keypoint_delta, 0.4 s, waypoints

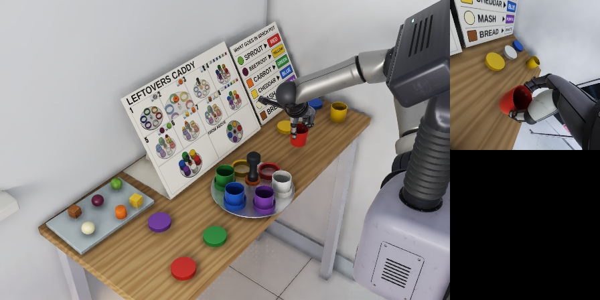R 215 865 1204, 0 100 0, 65 0 76, 43, tips 13 12 105, 20 68 105, 5 67 105, -8 34 50. Base. Camera 950, 0 61 79, 100 0 0

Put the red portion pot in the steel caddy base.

R429501425514501509485501494t503534489i498482497m500483495r500500498 B500500500
